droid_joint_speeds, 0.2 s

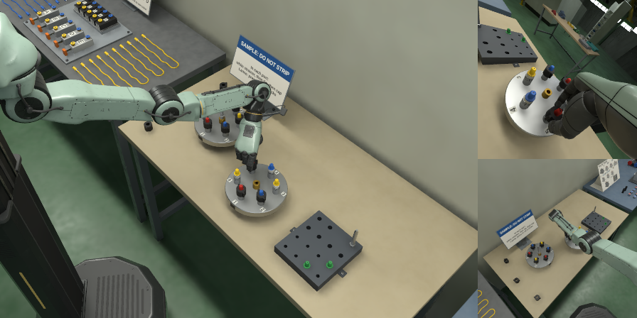R joints -21 56 27 -27 -109 134, 692 124 978, 1 -1 -100, -44 -90 1, 20, tips 16 28 148, 20 80 150, 8 54 76, -13 52 67. Torso joints 768. Base. Camera 502 -1016 2328, 8 65 -75, 99 -13 0

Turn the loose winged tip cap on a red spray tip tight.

[0.00, 0.01, -0.01, 0.00, 0.00, 0.01, 0.73, 0.013, -0.027, 0.000, -0.002, 0.032, 0.000, 0.000, -0.001, 0.031, 0.000, -0.006, 0.024, 0.000, 0.000, 0.000, 0.00]
